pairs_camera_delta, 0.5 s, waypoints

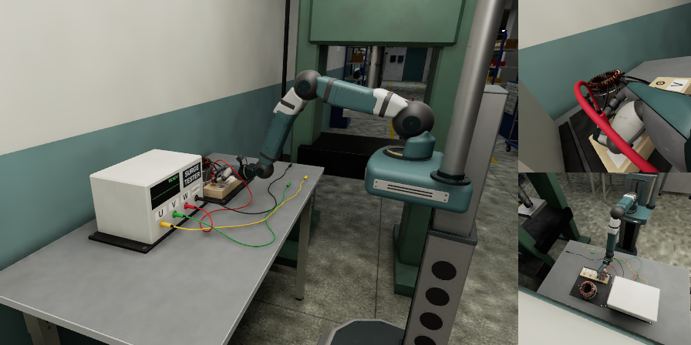R -197 28 1365, -88 46 -5, -24 -37 90, 2, tips 18 34 106, 19 57 107, 7 45 63. Base. Camera 572, 2 -94 -34

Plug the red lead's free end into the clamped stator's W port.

position x=+0 y=+22 z=+7 rotation rx=+3.4 ry=-1.2 rz=+0.8 grip=-1 thumb thumb_x=+0 thumb_y=+19 thumb_z=-11 index index_x=+4 index_y=-18 index_z=-13 middle middle_x=+0 middle_y=+0 middle_z=+0 | base forward=+0 left=+0 turn_left=+0.0
